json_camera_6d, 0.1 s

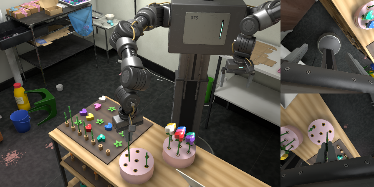R -48 179 1097, 0 79 61, -90 26 -35, 6. L 439 -43 1263, 0 80 60, -100 -5 6, 110. Camera 1043, 0 -80 -60
{"right": {"position": [-0.048, 0.179, 1.097], "rotation": [0.435, 0.548, -0.715, -0.900, 0.263, -0.347], "gripper": 0.006}, "left": {"position": [0.439, -0.043, 1.263], "rotation": [-0.074, 0.598, -0.798, -0.997, -0.048, 0.057], "gripper": 0.110}}

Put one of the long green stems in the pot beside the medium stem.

{"right": {"position": [-0.024, 0.203, 1.084], "rotation": [0.434, 0.544, -0.718, -0.901, 0.257, -0.350], "gripper": 0.006}, "left": {"position": [0.439, -0.042, 1.263], "rotation": [-0.073, 0.599, -0.798, -0.997, -0.048, 0.055], "gripper": 0.110}}
